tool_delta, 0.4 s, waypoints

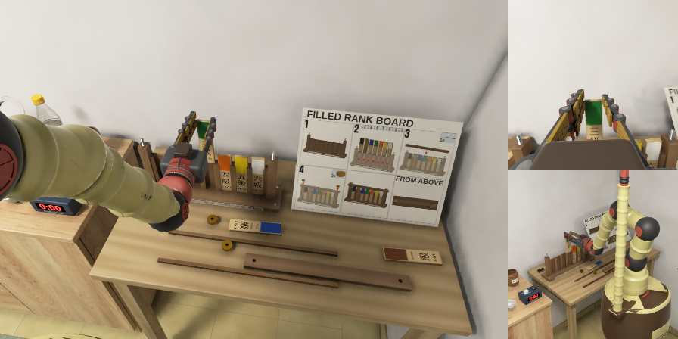R -129 541 686, 14 1 99, 99 0 -14, 37. Base. Camera 1605, 0 72 70, 100 0 0

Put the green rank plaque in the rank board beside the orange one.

R452499500500500500489 B500500500
